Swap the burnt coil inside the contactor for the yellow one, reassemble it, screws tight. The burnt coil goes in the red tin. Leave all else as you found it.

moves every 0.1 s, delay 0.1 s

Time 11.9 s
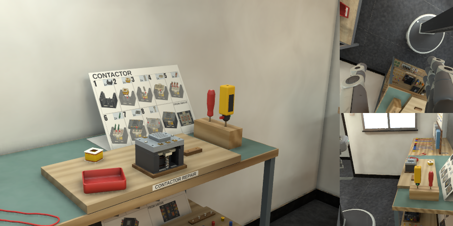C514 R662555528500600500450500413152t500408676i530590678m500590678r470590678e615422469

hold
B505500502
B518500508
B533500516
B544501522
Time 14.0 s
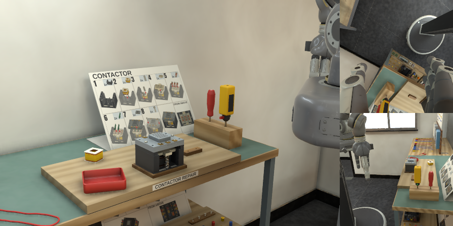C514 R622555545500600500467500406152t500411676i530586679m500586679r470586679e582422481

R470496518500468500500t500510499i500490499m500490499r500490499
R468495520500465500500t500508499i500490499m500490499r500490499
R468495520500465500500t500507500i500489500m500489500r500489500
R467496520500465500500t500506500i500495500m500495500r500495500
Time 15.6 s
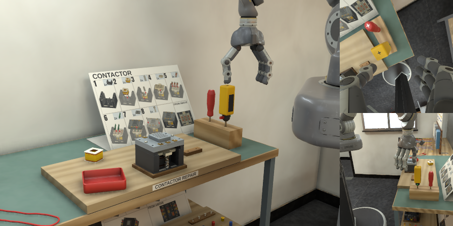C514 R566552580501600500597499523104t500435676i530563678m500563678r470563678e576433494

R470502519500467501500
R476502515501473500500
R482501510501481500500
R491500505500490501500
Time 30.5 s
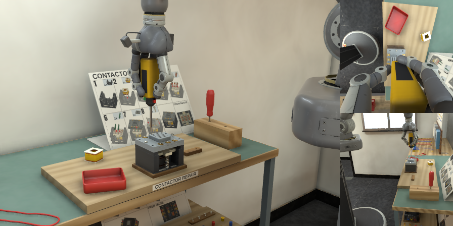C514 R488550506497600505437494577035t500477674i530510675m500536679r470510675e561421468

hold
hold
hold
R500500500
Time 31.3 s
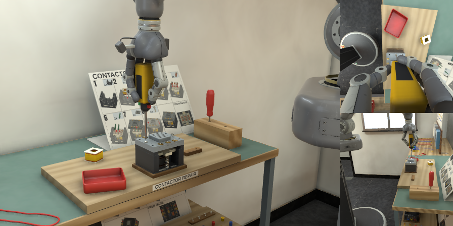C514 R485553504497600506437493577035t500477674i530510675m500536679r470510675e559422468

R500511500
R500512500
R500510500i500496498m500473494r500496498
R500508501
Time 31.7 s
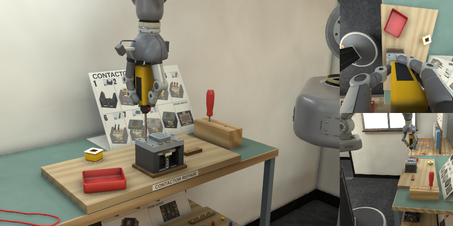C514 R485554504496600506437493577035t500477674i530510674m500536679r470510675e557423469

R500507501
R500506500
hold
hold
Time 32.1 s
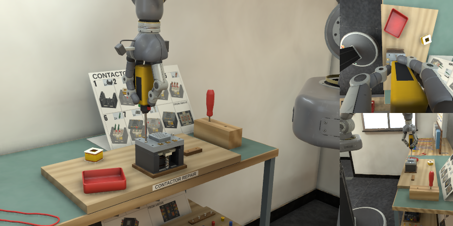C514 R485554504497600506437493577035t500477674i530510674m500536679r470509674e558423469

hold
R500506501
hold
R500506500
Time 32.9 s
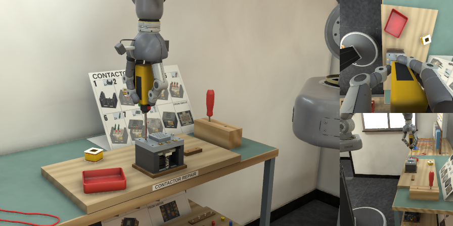C514 R485553504497600506437493577035t500477674i530510674m500536679r470509674e558422468

R500506501
hold
hold
hold
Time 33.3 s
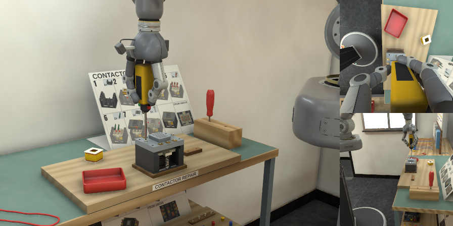C514 R485553504497600506437493577035t500477674i530510674m500536679r470509674e558422468

R500506500
hold
hold
hold
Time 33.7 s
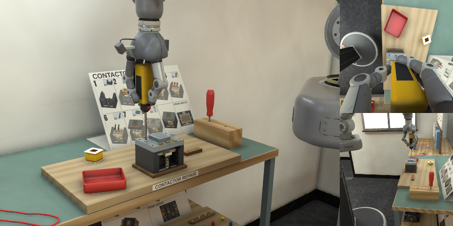C514 R485553504497600506437493577035t500477674i530510674m500536679r470509674e558422468

hold
R500506500
R501505500
hold
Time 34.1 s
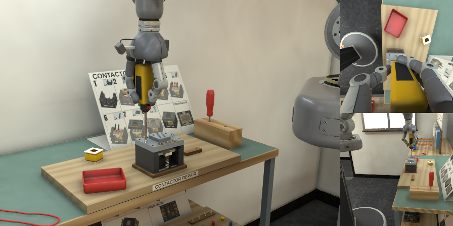C514 R485553504496600506437493577035t500477674i530510674m500536679r470509674e558422468

hold
hold
hold
hold
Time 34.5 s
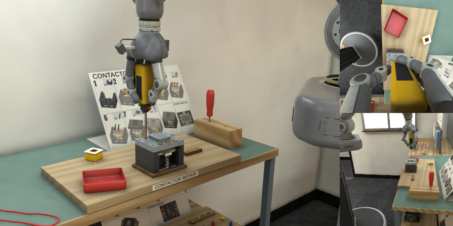C514 R485553504496600506437493577035t500477674i530510674m500536679r470509674e558422468

hold
hold
hold
hold
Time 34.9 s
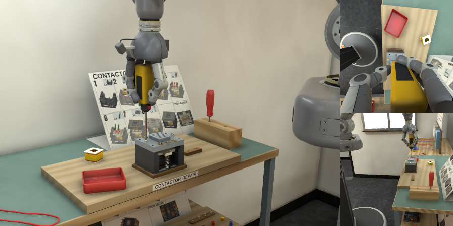C514 R485553504496600506437493577035t500477674i530510674m500536679r470509674e558422468

hold
hold
hold
hold
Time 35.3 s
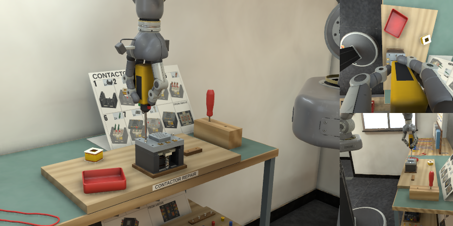C514 R485553504496600506437493577035t500477674i530510674m500536679r470509674e558422468

hold
hold
hold
hold
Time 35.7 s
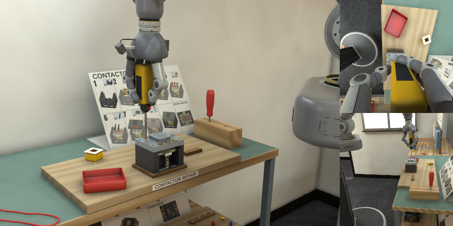C514 R485553504496600506437493577035t500477674i530510674m500536679r470509674e558422468

R500501500
R500496501
R502490502500501500500
R505484505500503500500
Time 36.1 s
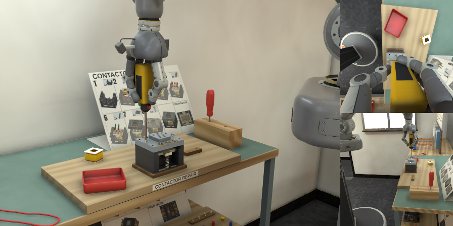C514 R485552504497600506437493577035t500477674i530510674m500536679r470509674e558422468

R510486511500506500500
R514492518500510500500
R518497524500513500500
R521499527500515500500
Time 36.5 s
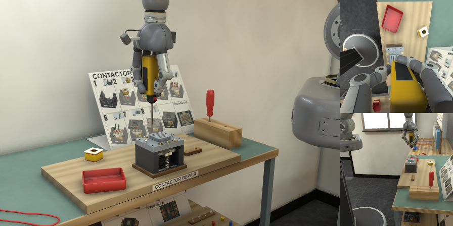C514 R491548510497600506447493584035t500477674i530510674m500536679r470509674e561420467

R524500529500516500500
R526500531500517500500
R526501533501518500500
R526501533501518500500
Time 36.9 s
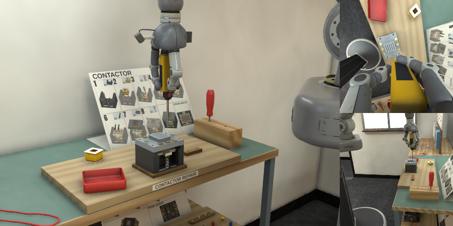C514 R502548523499600506470494595035t500477674i530510674m500536679r470509674e564420469

R526501532500518500500
R527502532500518500500
R527502533501518500500
R526503533501518500500e506505514
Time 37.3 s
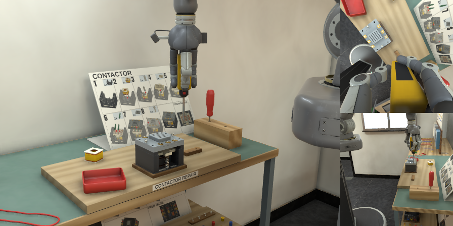C514 R514549538501600506498494600035t500477674i530510674m500536679r470509674e566422473

R526504532501518500500
R527504533501518500500
R526505532500518501500
R526506532500518501500
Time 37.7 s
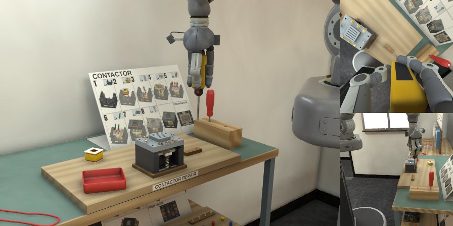C514 R526551553502600506526493596035t500477674i530510674m500536679r470509674e568425480

R527507533501518500500
R526507533501518500500
R526506532501518500500
R526506532501517500500
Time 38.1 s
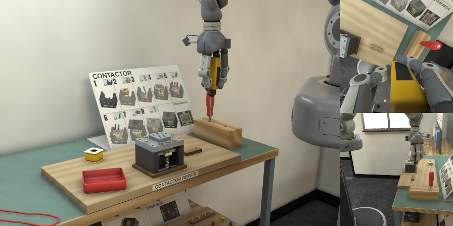C514 R538555567504600505552494585035t500477674i530510674m500536679r470509674e568430487

R526507533501517500500
R526507532501517500500
R521505525501514500500
R515502517500510500500
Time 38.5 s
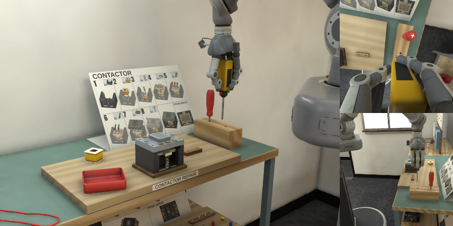C514 R549558581505600505573493568035t500477674i530510674m500536679r470509674e569437496

R507500509501505500500
hold
hold
R500498499500500500500
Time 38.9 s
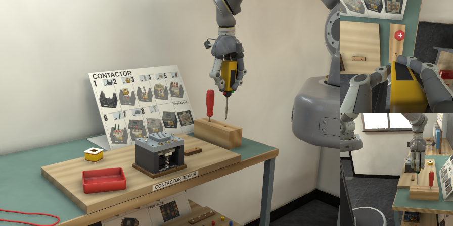C514 R552559585505600505577493563035t500477674i530510674m500536679r470509674e569440499

hold
hold
R499503500500501499500
R498507500e500506506
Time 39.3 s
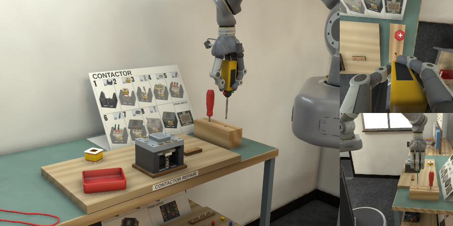C514 R552559585505600504577493563035t500477674i530510674m500536679r470509674e570440499

R498510501e501506506
R501511501
R500512499
R499514499
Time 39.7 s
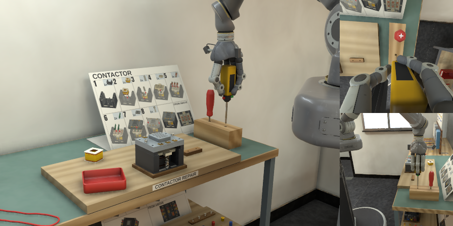C514 R552564585506600504578493562035t500477674i530510674m500536679r470509674e569442501

R499517499
R500521500
R501526499499500500500
R501537499
